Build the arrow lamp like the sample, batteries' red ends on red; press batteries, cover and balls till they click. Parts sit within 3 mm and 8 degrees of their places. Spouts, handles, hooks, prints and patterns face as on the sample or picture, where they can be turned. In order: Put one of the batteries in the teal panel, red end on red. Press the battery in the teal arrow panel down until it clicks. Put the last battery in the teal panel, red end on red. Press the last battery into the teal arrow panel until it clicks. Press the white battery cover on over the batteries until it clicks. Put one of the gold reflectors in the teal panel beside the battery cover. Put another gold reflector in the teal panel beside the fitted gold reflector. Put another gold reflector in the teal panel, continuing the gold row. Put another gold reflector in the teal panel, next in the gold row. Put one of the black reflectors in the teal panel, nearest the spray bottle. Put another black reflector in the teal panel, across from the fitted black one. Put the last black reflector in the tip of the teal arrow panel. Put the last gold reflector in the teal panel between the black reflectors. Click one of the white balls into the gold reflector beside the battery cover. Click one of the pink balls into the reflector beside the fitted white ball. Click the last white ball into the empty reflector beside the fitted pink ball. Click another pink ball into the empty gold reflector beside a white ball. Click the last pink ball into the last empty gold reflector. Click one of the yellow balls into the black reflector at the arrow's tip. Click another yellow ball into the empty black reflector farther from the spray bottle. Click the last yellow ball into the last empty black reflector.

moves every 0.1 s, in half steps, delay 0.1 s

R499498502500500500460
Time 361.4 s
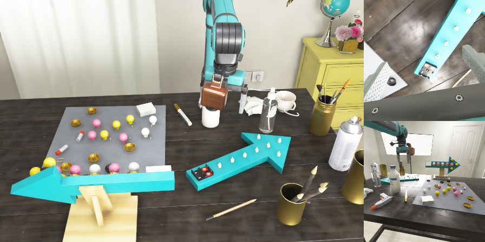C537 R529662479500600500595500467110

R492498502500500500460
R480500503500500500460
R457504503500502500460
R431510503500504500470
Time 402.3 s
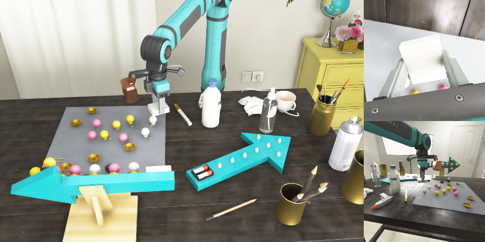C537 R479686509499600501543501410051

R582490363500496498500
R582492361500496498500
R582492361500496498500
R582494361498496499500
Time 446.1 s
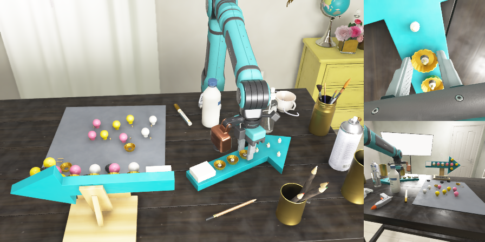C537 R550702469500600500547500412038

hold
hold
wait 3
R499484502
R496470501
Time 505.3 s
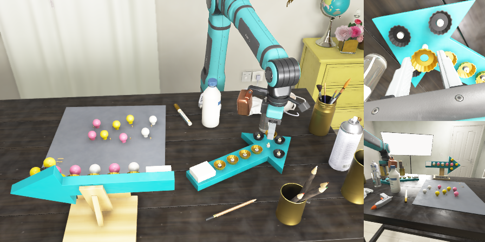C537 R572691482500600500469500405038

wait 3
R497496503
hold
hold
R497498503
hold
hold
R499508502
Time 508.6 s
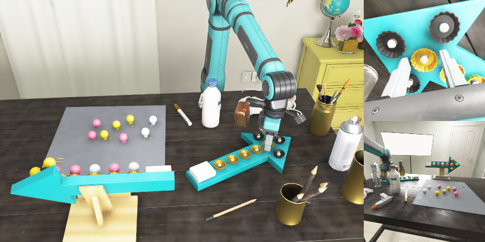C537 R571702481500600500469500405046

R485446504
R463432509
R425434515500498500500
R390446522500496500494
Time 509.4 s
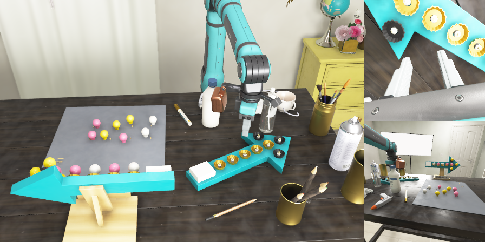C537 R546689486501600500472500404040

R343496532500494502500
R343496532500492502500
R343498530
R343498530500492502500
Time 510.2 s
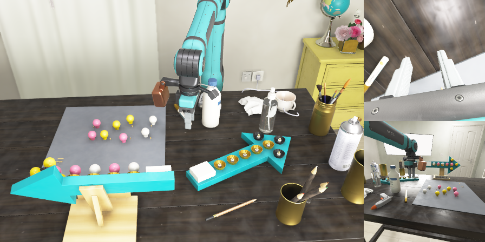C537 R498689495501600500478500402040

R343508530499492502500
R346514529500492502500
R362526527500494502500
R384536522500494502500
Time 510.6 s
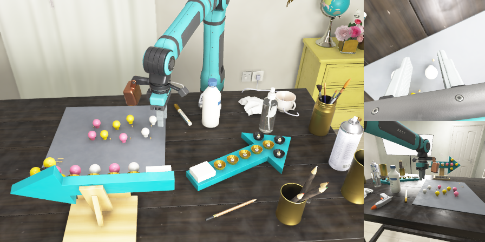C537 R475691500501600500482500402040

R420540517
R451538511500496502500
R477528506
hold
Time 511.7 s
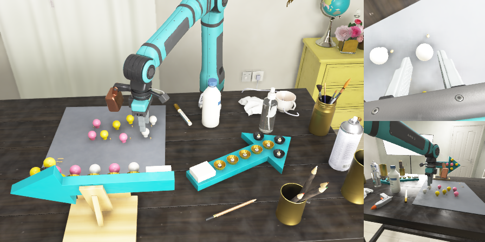C537 R464698502500600500485500401040

hold
hold
hold
hold
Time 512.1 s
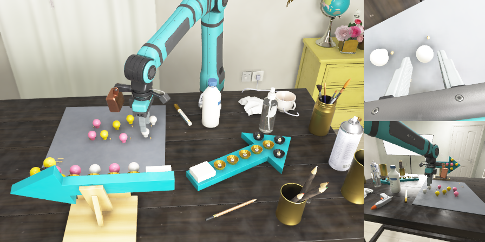C537 R464698501500600500485500401040

R500510502
R500524502
R500534502
R500534502
R500526502
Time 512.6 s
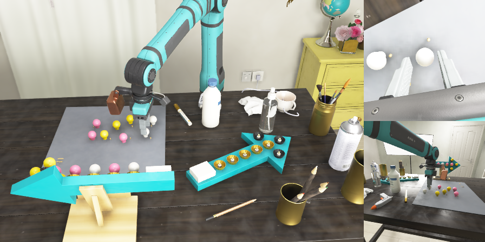C537 R464702501500600500485500401040

R500518502
hold
hold
hold
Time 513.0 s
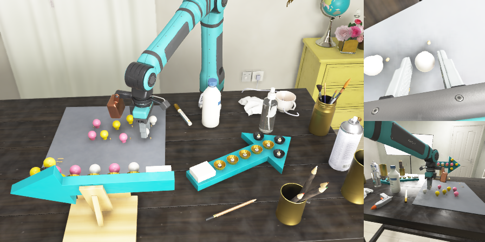C537 R464705501500600500485500401040

hold
R502498501498500500483
hold
hold
hold
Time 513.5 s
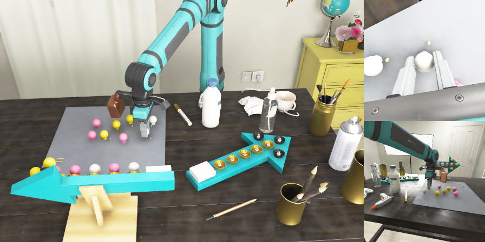C537 R464705501500600500485500401027

hold
R500498502500500500494
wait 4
R500498500
hold
hold
R500486502
R500470502
R502442501
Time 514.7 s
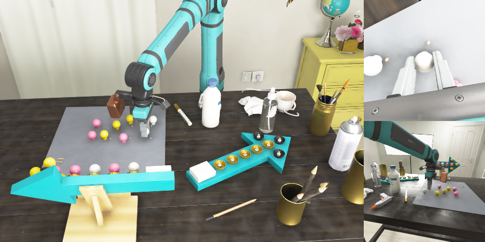C537 R464704501500600500485500401027

R507418496
R534408479
R564412459
R593432437
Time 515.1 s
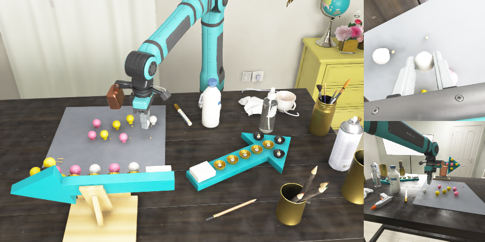C537 R466693500500600499485499401027

R612452424
R623468417
R628478413
R630484413
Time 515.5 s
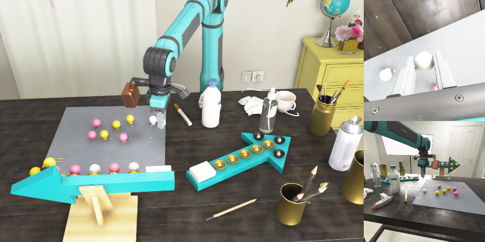C537 R485685487499600500485500401027

R630488413
R630490413
R630492413
R630498413
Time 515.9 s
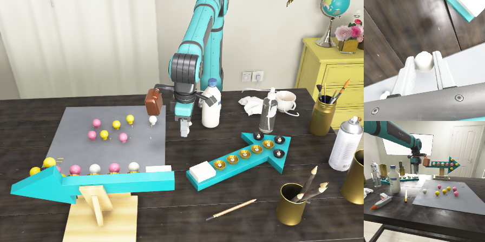C537 R505684473499600500485500401027

R626502414
R612516424
R595530436
R564538459
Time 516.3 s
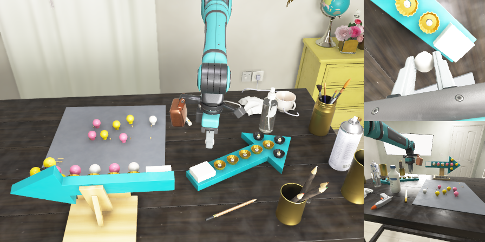C537 R523686460499600500485500401027

R537538476
R516526490
R506514499
hold
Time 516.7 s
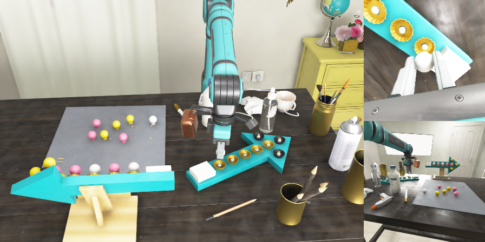C537 R528690457500600500485500401027

hold
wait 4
R497496503
hold
hold
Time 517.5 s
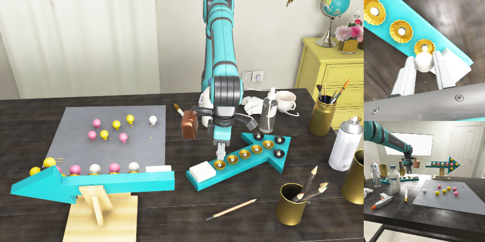C537 R528691457500600500485500401027

hold
R499498502
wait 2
R500508502
R500516500
R500522500
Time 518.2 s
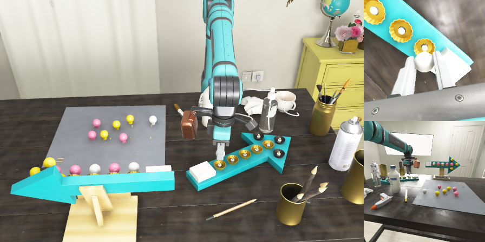C537 R528692457500600500485500401027

R498522500
R499518502
R499514502
R500510502
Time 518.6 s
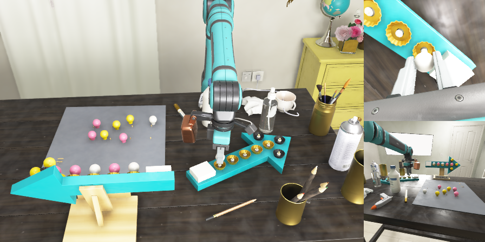C537 R528696457500600500485500401027

R500508502500500500492
R500508502
R499508502
R499510502
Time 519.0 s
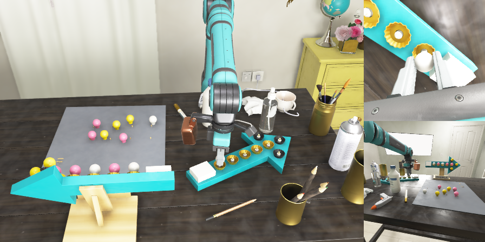C537 R528697456500600500485500401026

R499510502500500500504
R499510502
R499512502
hold
hold
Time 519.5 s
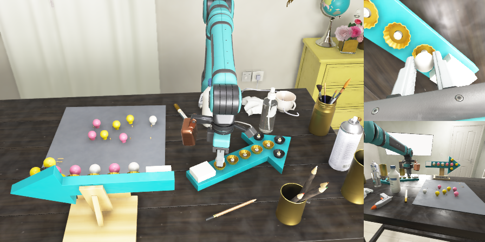C537 R528698457500600500485500401027

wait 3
R499504502
R499498502500500500510
R499496502500500500509
hold
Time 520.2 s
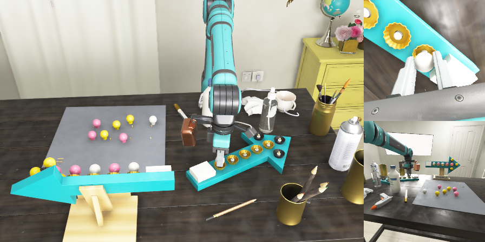C537 R528698457500600500485500401037

hold
hold
hold
hold
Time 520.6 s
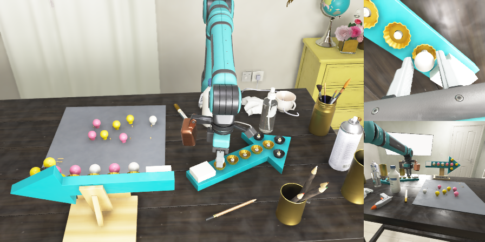C537 R528698457500600500485500401036

R500484502
R499470502
R493446504
R480430511
R447430526
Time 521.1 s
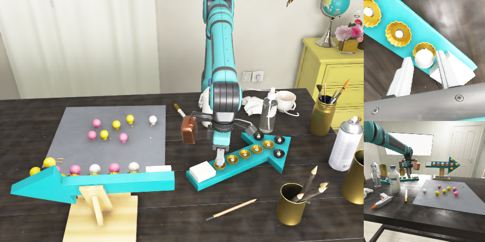C537 R527693457500600500485500401036

R412442541500500500504
R382462555
R367480561
R362494565
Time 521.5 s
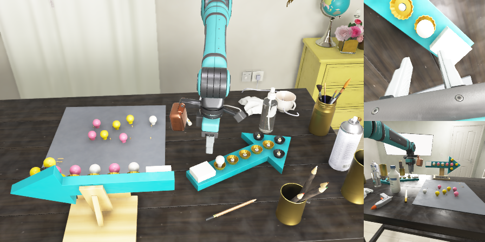C537 R515685462500600500485500401040

R360500565
R360502565
R360506565
R360508565
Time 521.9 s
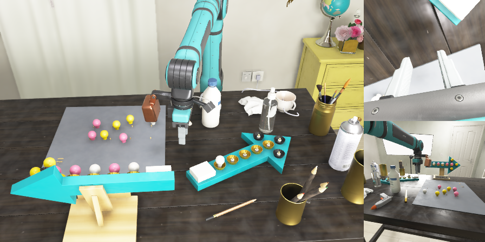C537 R493685472501600500485500401040

R360510565
R360512565
R362514565
R361518563
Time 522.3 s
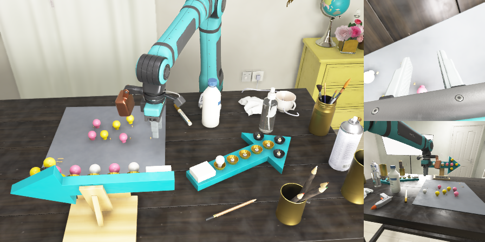C537 R472687482501600500485500401040

R367522561
R382534555
R404542545
R436546531
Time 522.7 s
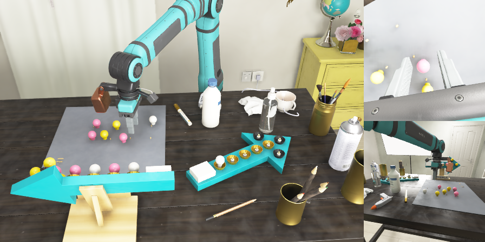C537 R452691491501600500485500401040

R463540518
R484528508
R495514505
hold
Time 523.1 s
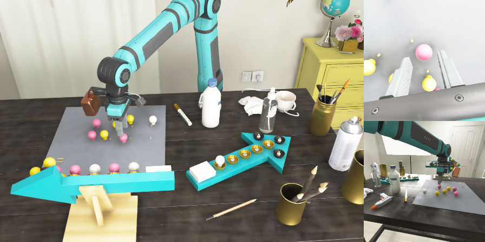C537 R445698494500600500485500401040

hold
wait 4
R504498499
hold
hold
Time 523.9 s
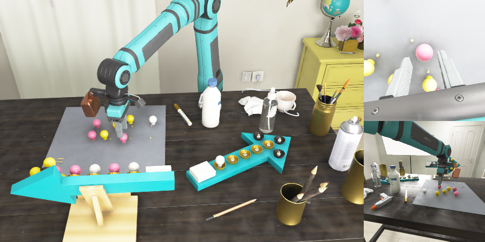C537 R445698494500600500485500401040

hold
R502496501
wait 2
R502512501
R502524501
R502534501
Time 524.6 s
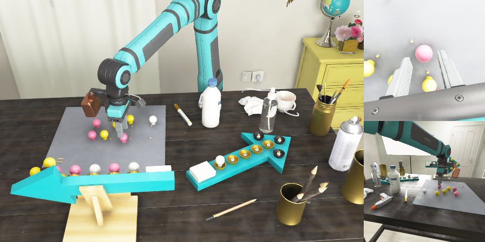C537 R445699494500600500485500401040

R502534501
R500528502
R500518502
R500508502
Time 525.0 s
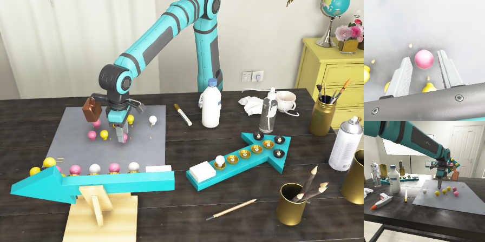C537 R445704494500600500485500401040

hold
hold
R502498501
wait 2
R502498501500500500483
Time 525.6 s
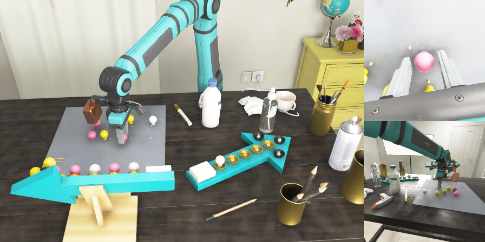C537 R445705494500600500485500401040

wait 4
R500498502500500500494
hold
hold
hold
R502486501
R502470501
